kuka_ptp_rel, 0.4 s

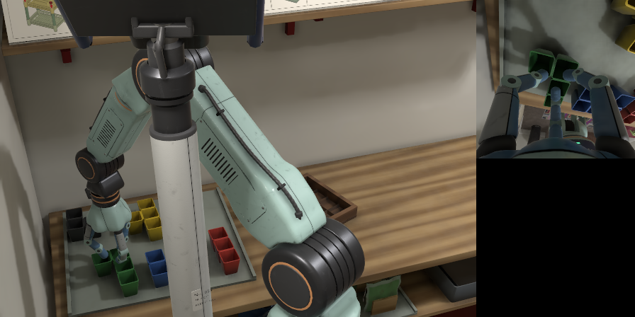R joints -25 41 99 -5 34 137, 464 221 73, 1 0 -100, -30 -95 0, 29, tips 0 -22 147, 19 11 146, -19 11 146. Torso joints 306. Base. Camera -593 375 996, 77 -33 -55, -40 -92 -1

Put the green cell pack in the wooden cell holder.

PTP_REL {A1 0.08, A2 2.09, A3 -0.40, A4 -0.22, A5 -1.67, A6 0.18}
GRIP(29.2)
